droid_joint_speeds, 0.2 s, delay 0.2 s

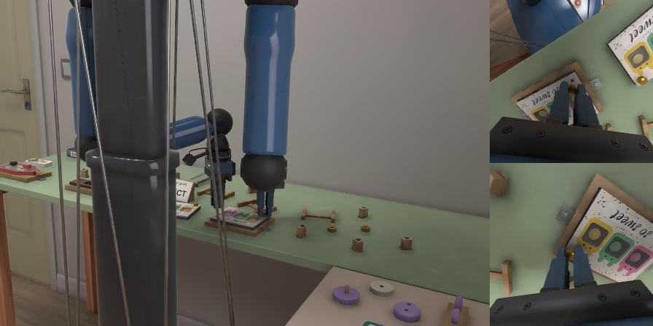R joints -14 -19 118 0 -98 -16, 307 -156 34, 0 0 -100, -50 87 0, 13. L joints -56 -8 114 0 -106 7, 248 -37 64, 0 0 -100, 77 64 0, 13. Torso joints 737. Base. Camera -954 -507 516, 92 30 -25, 32 -95 3

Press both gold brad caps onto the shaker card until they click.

[0.00, 0.00, -0.01, 0.00, 0.00, 0.00, 1.00, 0.01, -0.02, -0.10, 0.00, 0.12, -0.01, 1.00, 0.001, 0.000, 0.000, 0.00]
